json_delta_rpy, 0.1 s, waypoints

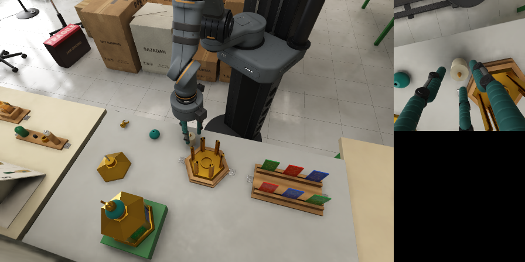R 470 101 70, 0 0 -100, -88 47 0, 54. Base. Camera 737 443 718, -37 -42 -83, -73 69 -2

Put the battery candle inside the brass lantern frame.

{"arm": {"position": {"x": 0.0, "y": 0.1, "z": -27.1}, "rotation": {"roll": 0.1, "pitch": -0.2, "yaw": 0.7}, "grip": 0.23}, "base": {"forward": 0.1, "left": -0.4, "turn_left": 0.0}}
